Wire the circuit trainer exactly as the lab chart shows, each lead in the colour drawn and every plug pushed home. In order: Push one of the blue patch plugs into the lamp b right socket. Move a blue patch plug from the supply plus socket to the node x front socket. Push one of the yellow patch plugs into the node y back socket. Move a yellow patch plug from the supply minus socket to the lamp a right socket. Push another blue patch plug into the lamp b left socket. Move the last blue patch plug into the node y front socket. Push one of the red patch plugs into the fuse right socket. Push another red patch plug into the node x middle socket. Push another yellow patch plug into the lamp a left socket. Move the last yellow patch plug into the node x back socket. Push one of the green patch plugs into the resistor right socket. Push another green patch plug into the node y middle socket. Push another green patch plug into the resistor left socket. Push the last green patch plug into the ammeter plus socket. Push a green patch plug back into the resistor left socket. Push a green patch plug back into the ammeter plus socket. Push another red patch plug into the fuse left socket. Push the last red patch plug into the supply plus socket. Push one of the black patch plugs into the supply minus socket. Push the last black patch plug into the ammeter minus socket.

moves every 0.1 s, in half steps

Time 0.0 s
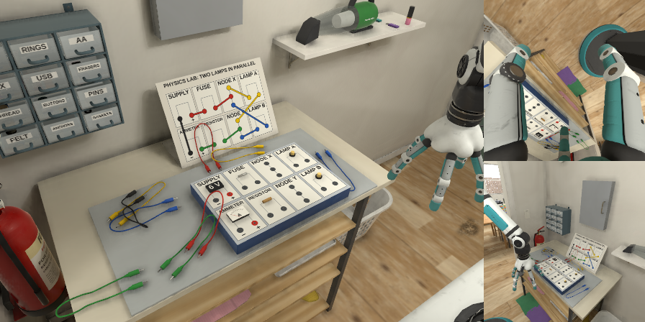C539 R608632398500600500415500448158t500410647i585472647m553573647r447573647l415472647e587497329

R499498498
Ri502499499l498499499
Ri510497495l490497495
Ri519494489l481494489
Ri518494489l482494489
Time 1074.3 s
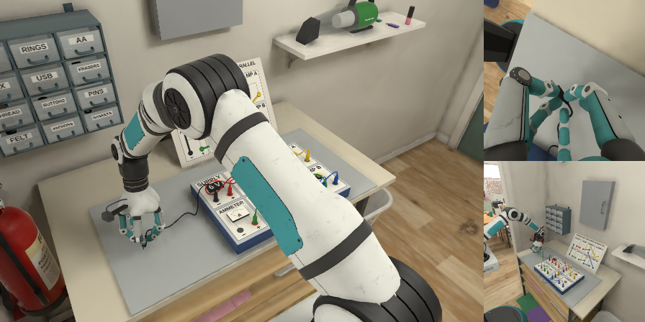C539 R439691402504596471489529595049t500474632i510499640m521529646r479529646l488498641e490565364

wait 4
Rm495494501r505494501
hold
Rm495494501r505494501
Rm495493501r505493501
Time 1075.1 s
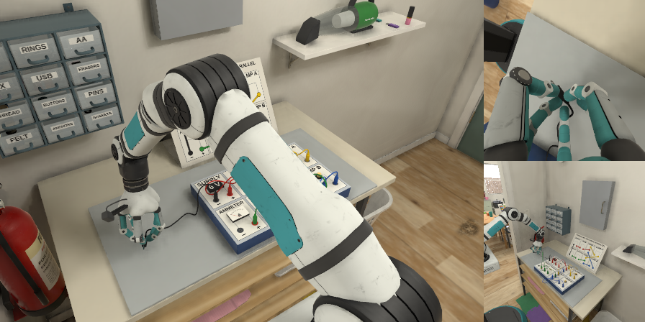C539 R439691402504596471489529595041t500474632i510499640m517524648r483524647l488498641e490565364

Rm495493501r505493501
Rm495493500r505493500
Rm495493500r505493500
hold
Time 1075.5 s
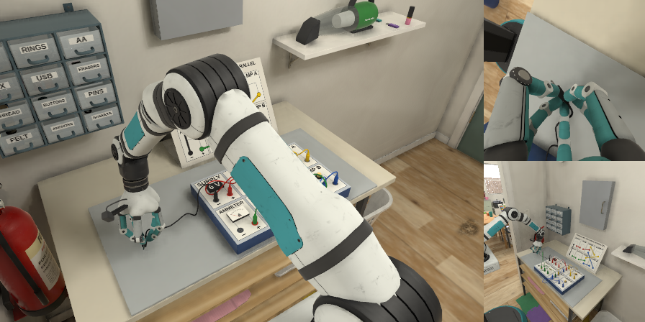C539 R439691402504596471489529595029t500474632i510499640m512517649r488517648l488498641e490565364

hold
Rm494492498r505493499
Rm494492498r505492498
hold
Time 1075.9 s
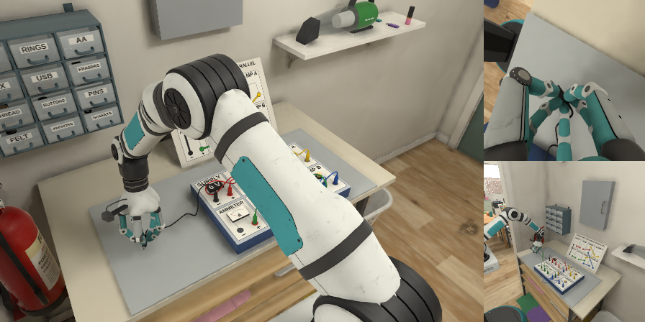C539 R439691402504596471489529595019t500474632i510498640m508511648r492511649l488498641e490565364

Rr507491496
Ri490503493m495493496r508490495
Rm493490494r509489494
hold
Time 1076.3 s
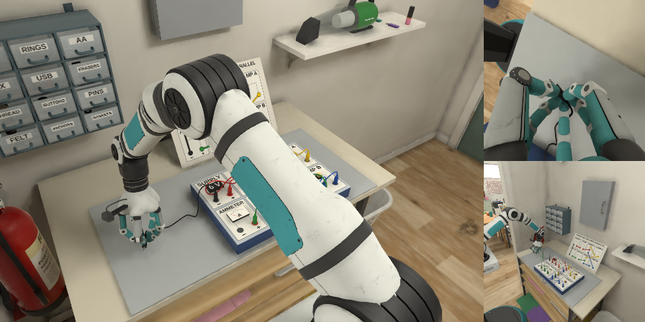C539 R439691402504596471489529595016t500474632i510496640m507508648r493508649l488496641e490565364

hold
Rm496497497r503499497
Rm494497495r503501498
Rm493497495r503502498
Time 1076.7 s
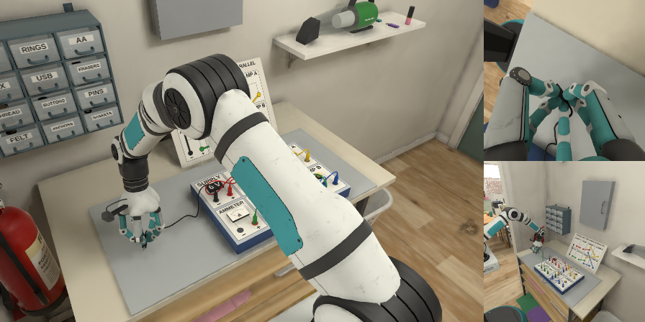C539 R439691402504596471489529595016t500474632i510496640m507509648r492509648l488496641e490565364

Rm491494493r506499496
Ri490503493m490491492r509495494
Rt500500507m490490493r511491493
Rt500509505m492491494
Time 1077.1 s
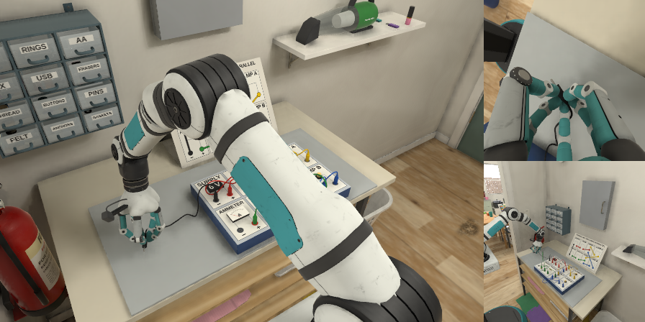C539 R439691402504596471489529595017t500474633i510497640m506509647r493510647l488497641e490565364

Rt500510505m493491496r510492495
Rt500510504
Rt500510503m493491496r509492495
Rt500510502m493490494r508490494
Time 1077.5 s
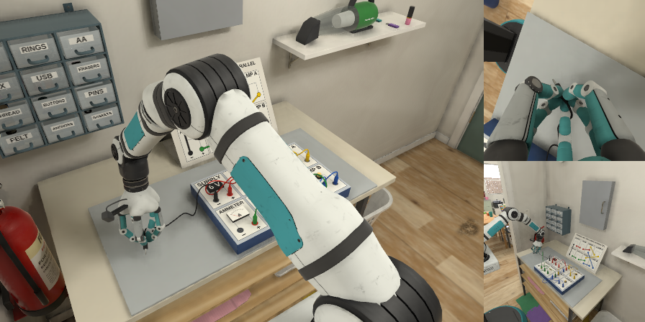C539 R439692402504596471489529595007t500484642i510496640m506508648r496509648l488496641e490565364

Rt500510502m492489492r507489493
hold
Rt500490503m499499498r500497498
Rt500486500r499497497
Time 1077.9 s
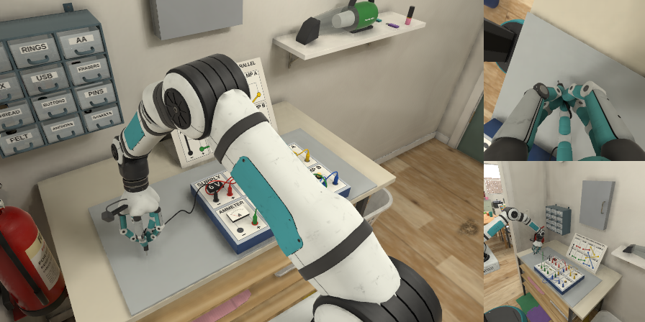C539 R439691402504596471489529595006t500486647i508496639m505508648r495508648l490496641e490565364

Rt500489499m499499498r498497498
Rm498497498r500496497
Rt500503500m498496497r503493495
Rt500504500i495502497m497493496r506490493l507503495
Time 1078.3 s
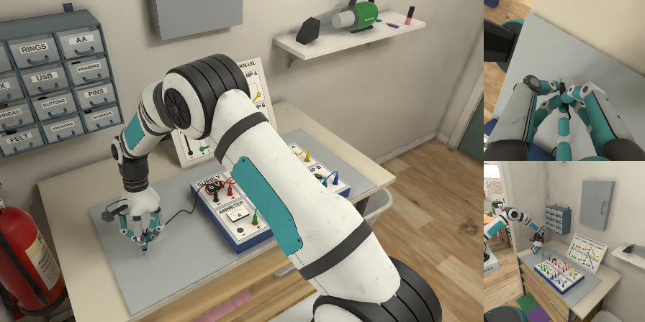C539 R439691402504596471489529595016t500475646i506497637m506509648r492509648l491496640e490565364

Rt500504500i509497504m496491494r509488492l492498500
Ri509498502m495489494r509491494
Ri509499501m494488493r510493495l492499500
Rt500501500i510501501m496495497r509495496l490498501
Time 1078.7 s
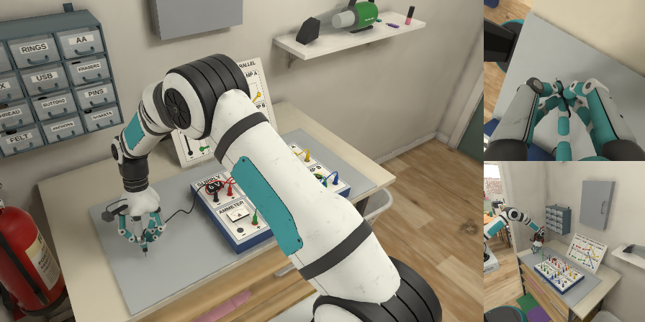C539 R439691402504596471489529595006t500478647i514494639m506503645r496503645l484494640e490565364

Rt500503500i510499503m498501500r503501500l495499501
Rt500505499i505499502m498503501r500503501
Rt500507498i501499502r500504501l500500501
Rt500507497r499503501l501500501
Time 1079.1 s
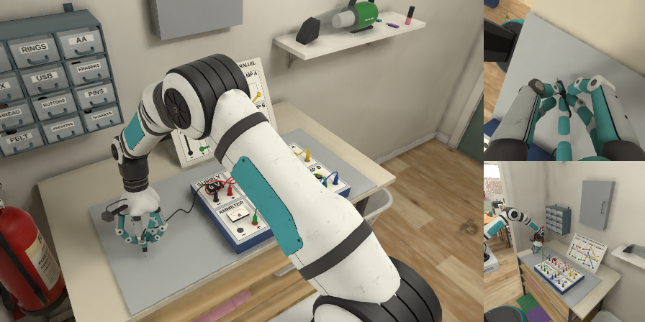C539 R439691402504596471489529595007t500481646i521493641m506506647r495505646l479493641e490565364

hold
Rt500501498m498499498r500501500
Rt500497500m497498498r501500500
Rt500493501m496497497
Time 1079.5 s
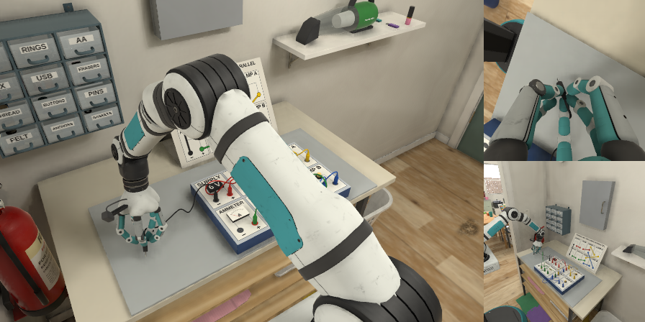C539 R439692402504596471489529595007t500484645i520493642m506508647r494508647l480493642e490565364

Rt500491503m496496497r501499499
Rt500495502m498498498
Rt500500501i499501502m500499500l502501502
Rt500503500i496501502m500501501l504502502
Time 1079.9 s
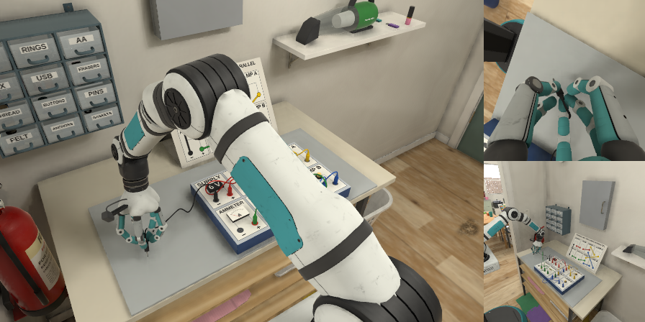C539 R439691402504596471489529595011t500476647i520493642m505506646r493507647l480493642e490565364

Ri496502501m500501501r502500500l505502501
Rt500512500i492503500m498499499r503498498l508503500
Rt500512500i492503500l508503500
Rt500513499i492502500r502498498l508503500
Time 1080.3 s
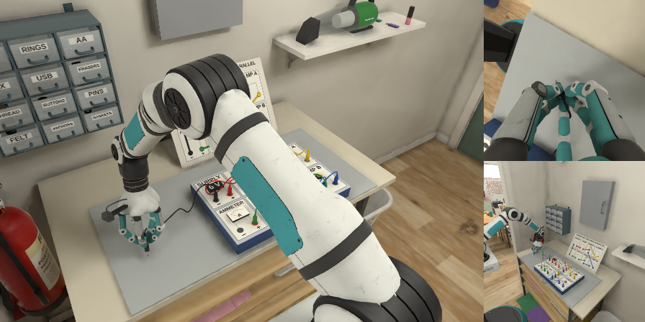C539 R439691402504596471489529595006t500485648i514496644m505507647r494507647l487495644e490565364

Rt500515496i492502499r504496497l508503499
Rt500517494i492503499r506493495l508503499
Rt500518492i494502500r508490493l508502499
Rt500518488i495501500r509487491l508502499
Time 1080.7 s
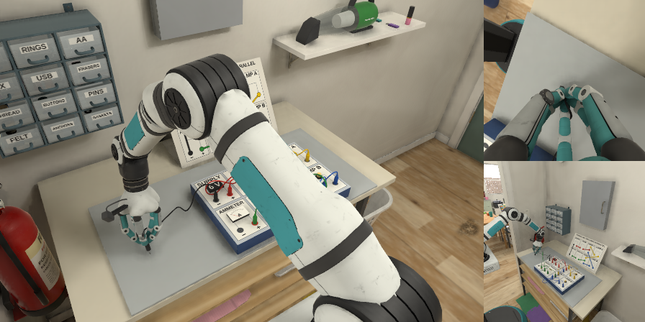C539 R439691402504596471489529595004t500492648i510499646m506509648r495510647l491498646e490565364

Rt500518486m497493496r508486491l508500498
Rt500511490i495499498m494489493r506484490l510499497
Rt500500498i496499498m496494496r501494497l502498498
Rt500500498i493500496m494491494r501490495
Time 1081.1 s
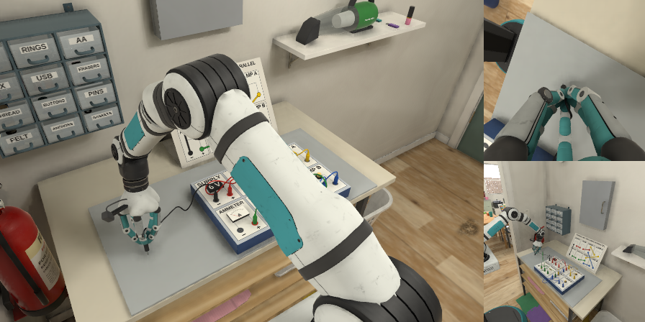C539 R439692402504596471489529595003t500493646i509497647m507509648r495509647l492498647e490565364

Rt500502497i490501494m491488491r503488493l502498498
Rt500505496i487502492m490487489r505486491l505500496
Rt500509495i486504491m490487489r507486490l509502494
Rt500513495i486506492m491487490r509488491l512505492
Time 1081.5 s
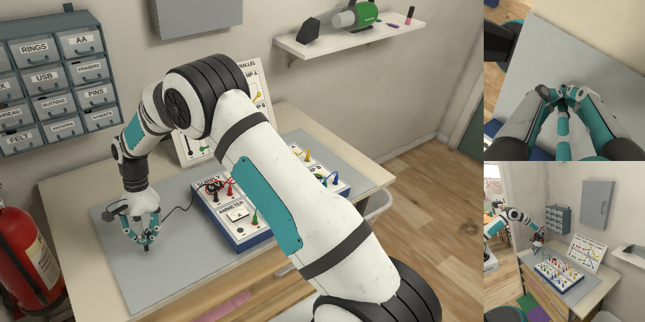C539 R439691402504596471489529595002t500490646i507496646m504506645r493505646l490495647e490565364

R504494499
R510474499501496502500
R518446499501492504500t500503498i498501499m500498499r504499498l504502499
R529424500504480507500t500505496i497502498m499496498r507497497l507504498
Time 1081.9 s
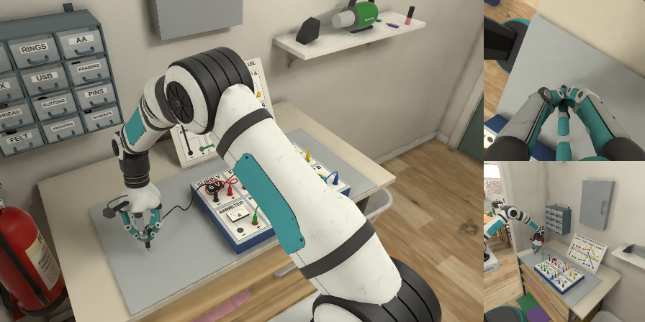C539 R441686402503596472486529595002t500491647i507497647m504507646r493507647l490496647e492561362

R541414499507466511500t500507494i496503496m499493497r510496495l508504497
R558420499508456512500t500510493i494503495m497490495r512493493l510505496
R574432498510448512500t500511493i492503494m495487493r512490491l513505493
R589452498512442513500t500512493i488503492m492487491r511488490l514504491
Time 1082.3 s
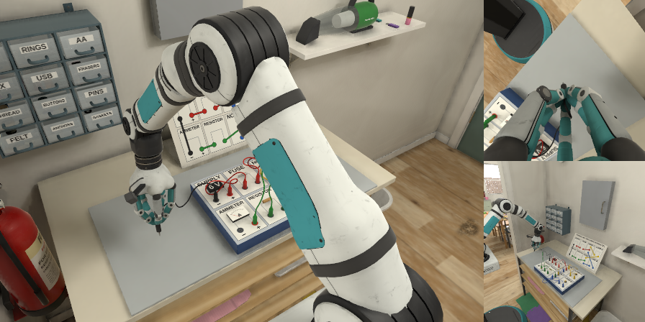C539 R450672402502597477460522589003t500493645i510498647m507508648r496509647l492499647e503545355

R596466496512440513500
R601476497511438511500
R600480501513436509500
R602486507512438507500
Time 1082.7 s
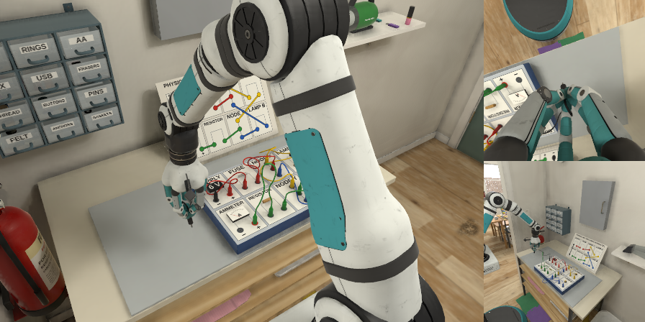C539 R473665402501599489420507559002t500494645i509497646m509507648r498510647l493500646e515534347

R601490514512440505500
R598500523511446503500
R591512529511454501500
R576526527508466500500
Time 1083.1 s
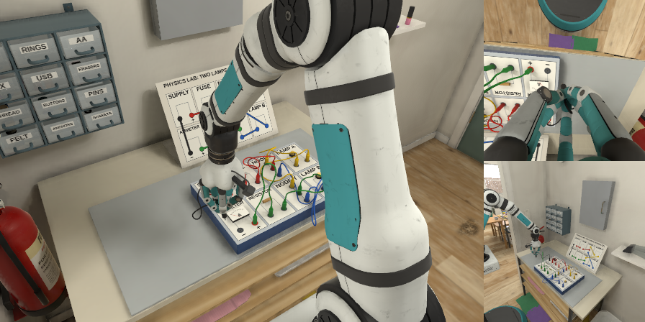C539 R493665407500600497403501523002t500494645i509497646m509507648r498510647l493500646e525530345

R560534523506476500500
R537540515
R519538507502496499500
R506524500
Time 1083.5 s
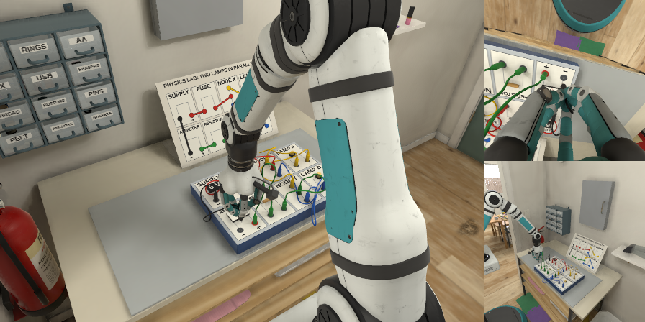C539 R502673411500600500401500512002t500494645i509497646m509507648r498510647l493500646e526532350

hold
R501498498
hold
hold
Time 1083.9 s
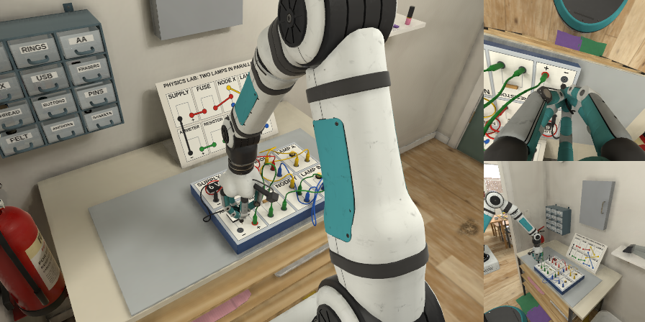C539 R502674411500600500401500512002t500494645i509497646m509507648r498510647l493500646e526533351

R501504498
R501510496
R501516496
R501516496
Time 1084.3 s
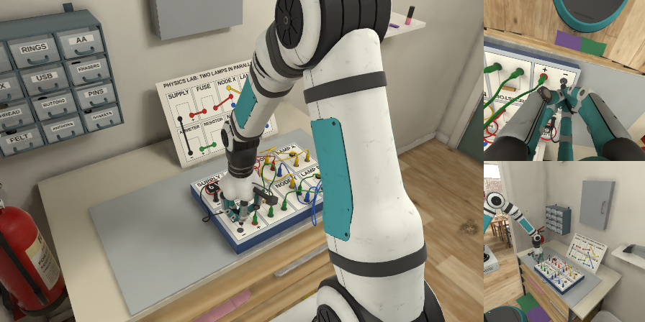C539 R502677410500600500401500512002t500494645i509497646m509507648r498510647l493500646e525533352

R501512498
hold
R500500500
hold
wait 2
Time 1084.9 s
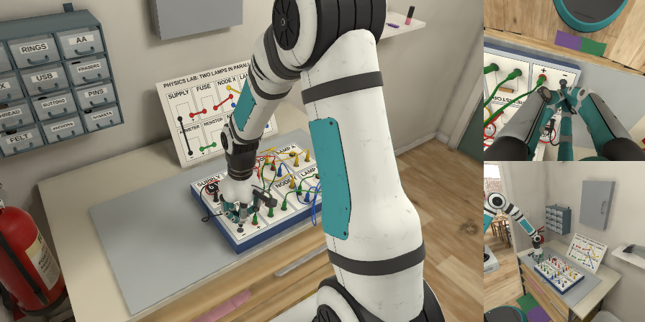C539 R502678410500600500401500512002t500494645i509497646m509507648r498510647l493500646e525534353

R501502498
R501504498
R499504498
R500502500
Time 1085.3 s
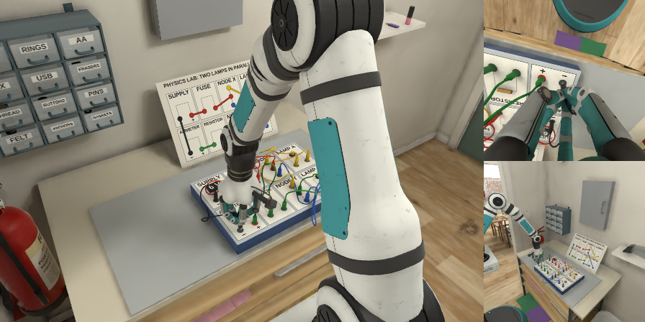C539 R501679410500600500401500512002t500494645i509497646m509507648r498510647l493500646e524535354

R500502500
R500502500
R500502500
R500502500
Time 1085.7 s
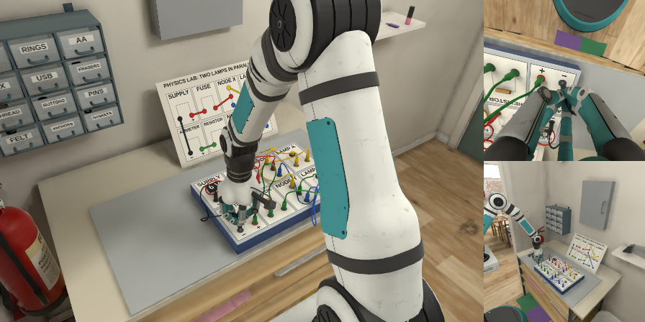C539 R501680410500600500401500512002t500494645i509497646m509507648r498510647l493500646e524535354

R500502500
R502502499
R504502501
R506502500
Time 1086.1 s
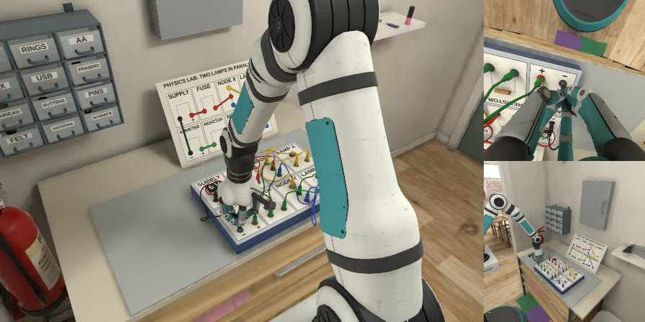C539 R501681411500600500401500512002t500494645i509497646m509507648r498510647l493500646e524536355

R506502498
R508502498
hold
Rt500500501i495502499m492497496r497492498l501496498
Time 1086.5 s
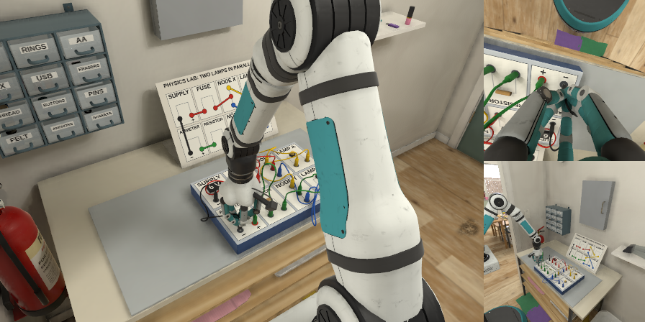C539 R502681411500600500401500512002t500493645i509496646m509507648r498510647l493500646e524536355

Rt500501501i492504498m487495493r495488496l501494498
Rt500502501m483494491r495486495l501492498
Rt500505498i490506495m483492489r498484492l505495497
Rt500509496i489506493m487490490r504485491l510500495
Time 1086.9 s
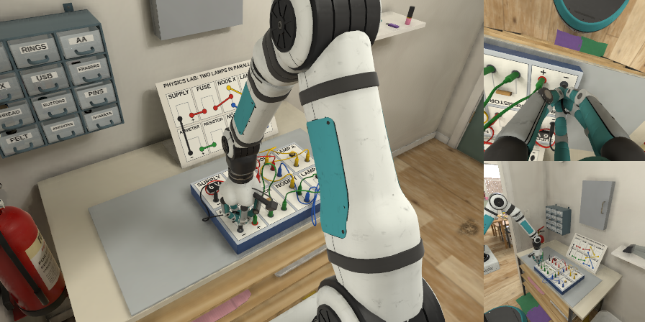C539 R502681411500600500401500512005t500490648i506499647m496508643r487501646l490491647e524536355

Rt500512492i491505493m495488492r513489490l511506495
hold
Rt500503498i502496500m510497503r510505500l503508499
R502502499t500504497i503492501m514498504r511505500
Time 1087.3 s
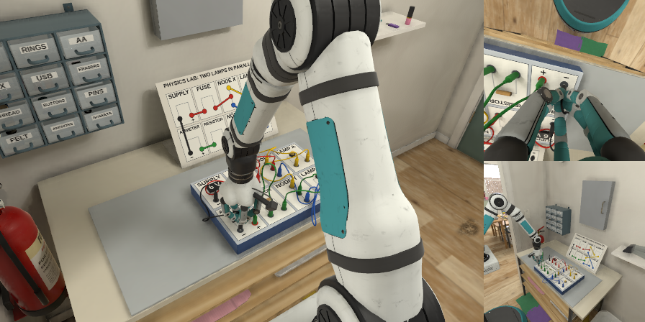C539 R502681411500600500401500512004t500491648i506501645m498508645r488503647l489491648e524536355

R502508499t500503498i504489501m515499505r511504499
R501514498i501489500m514497503r510501498
R501514498t500505497i498495499m509494499r511497495
R502510499t500504498i496501499m500493496r510494493
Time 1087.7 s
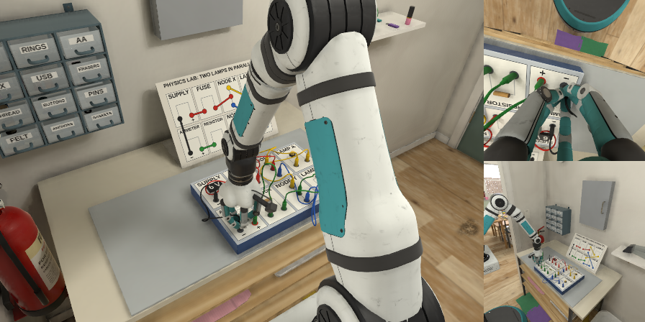C539 R502683411500600500401500512006t500491647i510493647m515504648r497508646l488496648e524537356

R503514497
R501516498t500504498i495506499r498494498l506502497
R499516498t500505498i493509497r495491499
R499518498t500507497i493512496r494487497
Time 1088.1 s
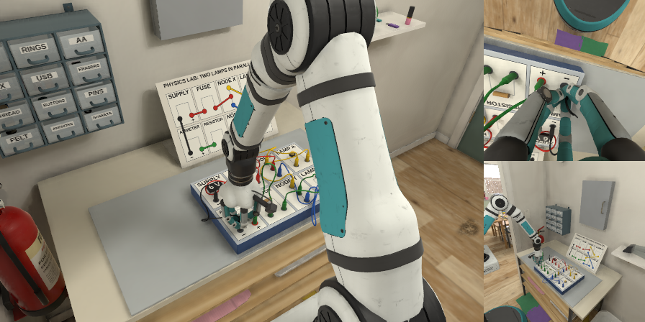C539 R502683411500600500401500512005t500492646i510494648m514504647r496508647l488496648e523537357

R501520496t500508496i492515495r495485496
R502520493t500509496i491516493r497483494
R502520493t500509495i490513493r499483493
R503520495
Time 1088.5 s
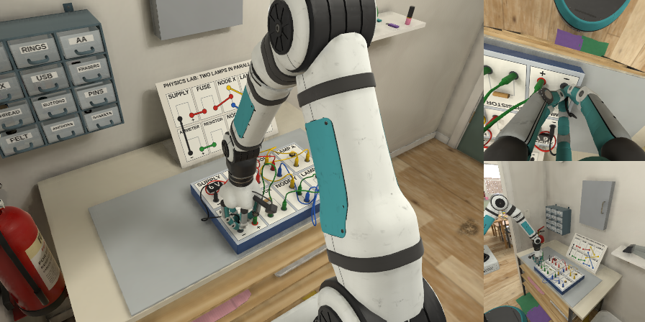C539 R502683411500600501401500512005t500493646i511496649m515507648r493506647l488496649e523537357

R503522497t500501498r506497496
Rr508497495
Rr510496494
R501520496t500503498r512493492
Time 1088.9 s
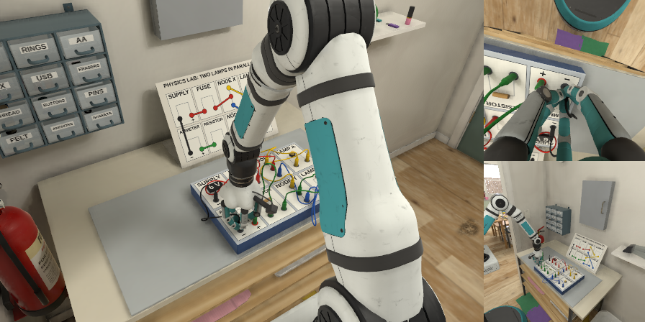C539 R502684411500600501401500512006t500493645i510496648m515507648r494508646l488496648e523537357

Rt500504498r513492492
R499518496t500505499r511493494
hold
hold
Rt500489500i508497501m498511501r495506501l492497501
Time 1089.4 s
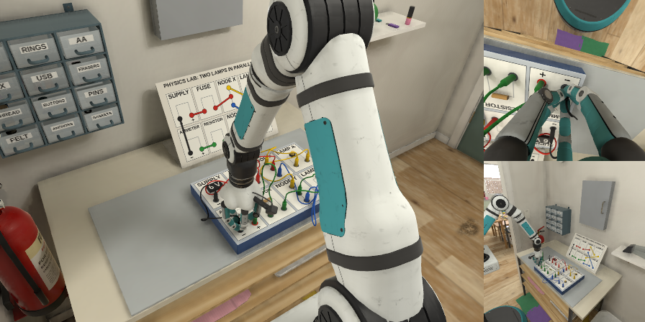C539 R502685411500600501401500512006t500494646i511495649m515507648r495509646l488497648e523538358

hold
Rt500489500m499511501
Rt500488499i508497500m503508500r496507500l492497500
Rt500491500i507498500r495507500l492497500
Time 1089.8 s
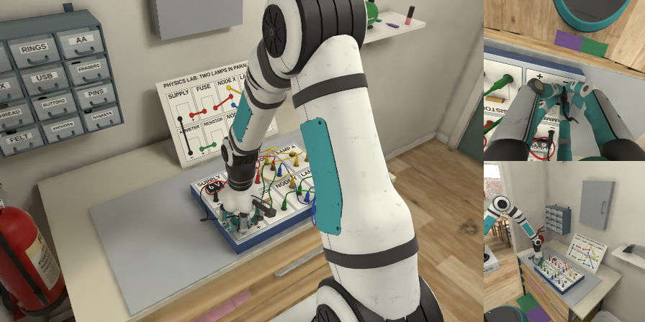C539 R502687411500600500401500512026t500479645i519492649m514519649r490515646l479493649e522539359

Rt500494501i505499499m502503499r495506500l494498499
Rt500499501i502500498m500500498l499500498
Ri501501498
hold
hold
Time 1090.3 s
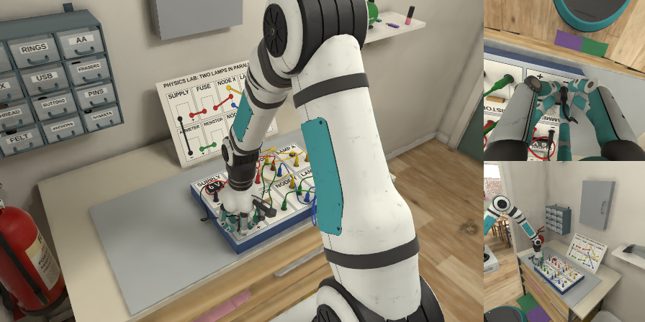C539 R502687411500600500401500512033t500476646i523492647m514519647r486520647l477493647e523539359

R502474499
R502448499
R504438499
R503442497
